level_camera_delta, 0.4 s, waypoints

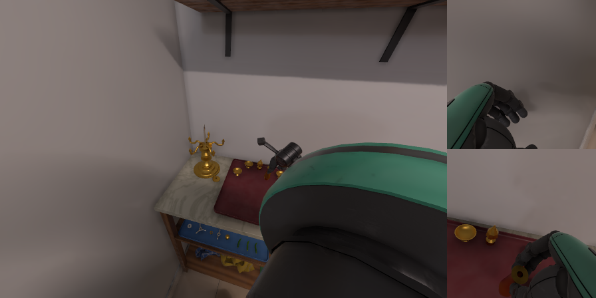R 223 472 512, -21 97 15, 57 0 82, 11, tips 15 35 124, 24 62 125, 6 60 125, -10 41 57, -22 41 52. L -346 615 -73, -1 100 -5, 68 -3 -73, 39, tips 15 -20 124, 21 -74 125, 4 -74 126, -12 -75 122, -28 -76 109. Base. Head -46 34. Camera 602, 1 57 82, 100 -1 0

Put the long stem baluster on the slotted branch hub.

R460470510505528493489t503519493i498488496m500492496r500501499l500500500 L499501500t500500500i500500500m500499499r500500500l500500500 B500500500 E504500
